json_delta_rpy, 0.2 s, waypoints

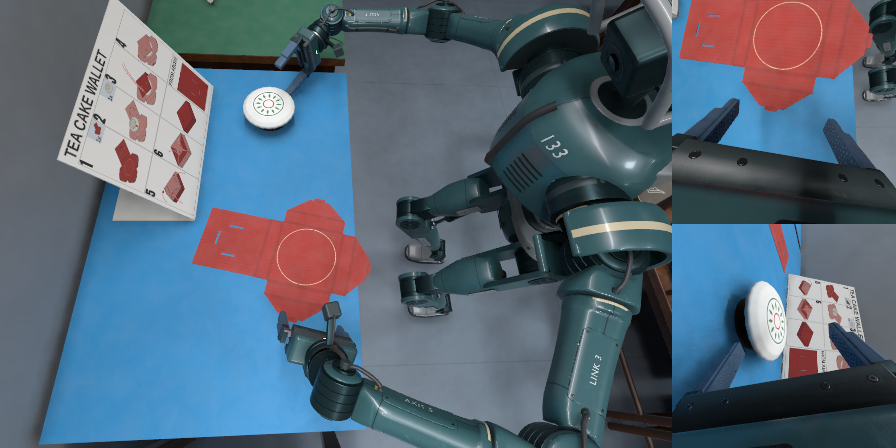R 607 -311 85, 55 79 -26, 14 22 97, 110. L 505 328 91, 19 -50 -84, -94 16 -30, 110. Base. Camera 505 409 798, -5 -39 -92, -100 -2 7

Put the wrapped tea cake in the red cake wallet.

{"right": {"position": {"x": 15.1, "y": 23.6, "z": -7.7}, "rotation": {"roll": 0.0, "pitch": 0.0, "yaw": -0.1}}, "left": {"position": {"x": -0.2, "y": -0.1, "z": 0.3}, "rotation": {"roll": -0.9, "pitch": 0.1, "yaw": -0.3}}, "base": {"forward": 0.0, "left": 0.1, "turn_left": 0.0}}
